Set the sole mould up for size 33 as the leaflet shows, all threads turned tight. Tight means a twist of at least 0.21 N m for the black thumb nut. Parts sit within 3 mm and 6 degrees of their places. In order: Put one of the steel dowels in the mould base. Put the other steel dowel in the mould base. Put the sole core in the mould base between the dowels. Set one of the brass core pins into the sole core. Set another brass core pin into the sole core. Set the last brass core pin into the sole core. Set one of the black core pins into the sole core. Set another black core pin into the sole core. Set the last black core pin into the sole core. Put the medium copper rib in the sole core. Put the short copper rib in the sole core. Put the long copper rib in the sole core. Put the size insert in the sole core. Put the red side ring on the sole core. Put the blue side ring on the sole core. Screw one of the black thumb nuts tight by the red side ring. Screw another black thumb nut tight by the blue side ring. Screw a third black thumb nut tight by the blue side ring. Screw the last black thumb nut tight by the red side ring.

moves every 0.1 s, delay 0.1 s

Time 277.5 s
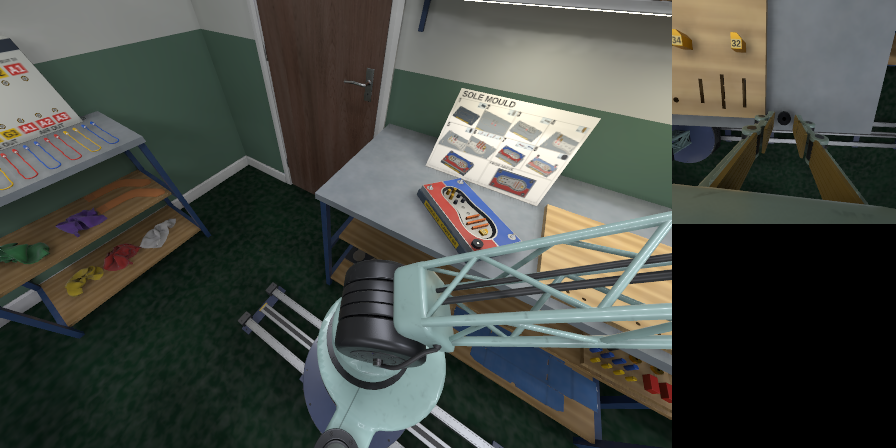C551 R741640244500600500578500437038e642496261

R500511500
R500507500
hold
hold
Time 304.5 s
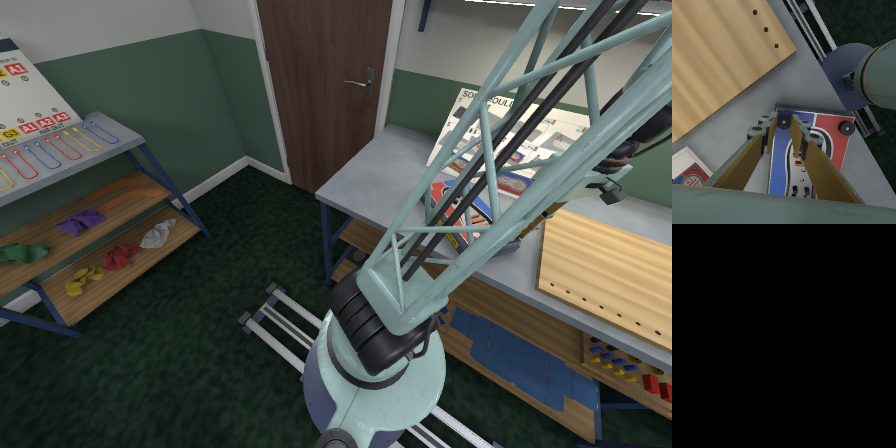C551 R630630348500600500400500492026e571450312

R500500500500539500500
R500500500500539500500
R500500500500540500500
R500500500500534500500
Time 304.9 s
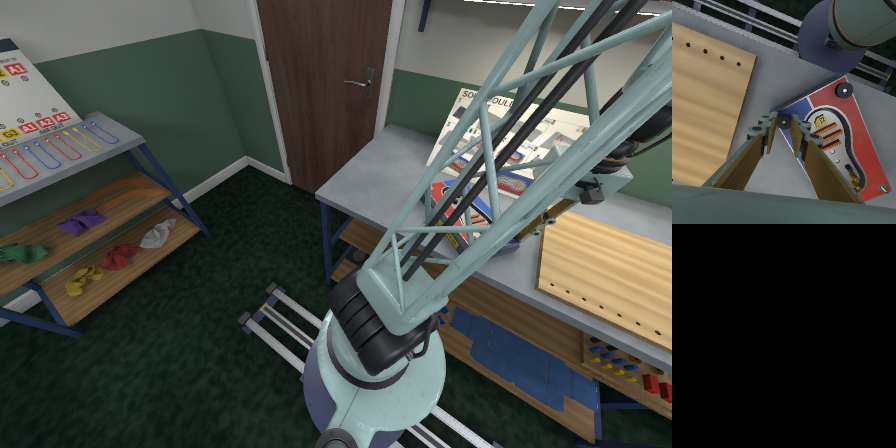C551 R630630348500600500413500550026e571450312

R500500500500517500500
R500500500500504500500
hold
hold
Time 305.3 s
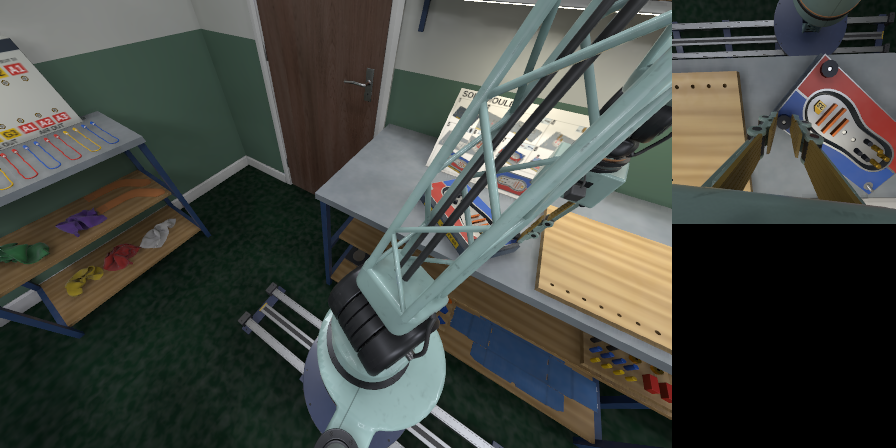C551 R630630348500600500427500569026e571450312

R500500500500498500512
R500500500500496500500
R500500500500489500500
R500500500500481500500
R500500500500471500500
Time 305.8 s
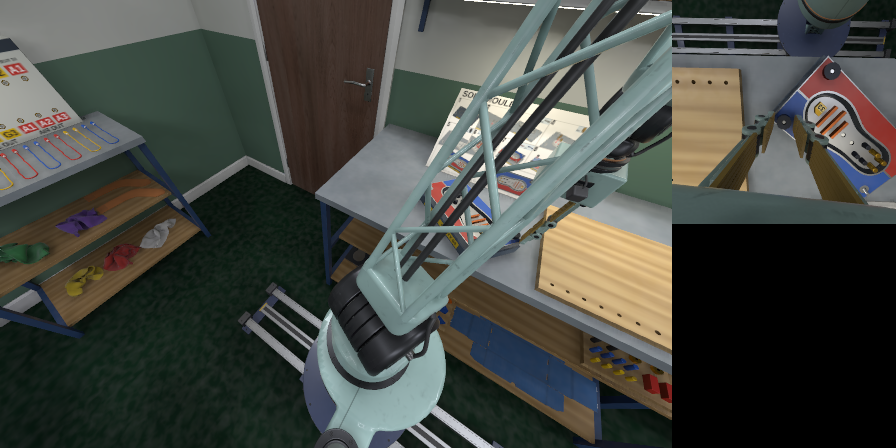C551 R630630348500600500419500559038e571450312

R500500500500463500500
R500500500500460500500
R500500500500460500500
R500500500500460500500
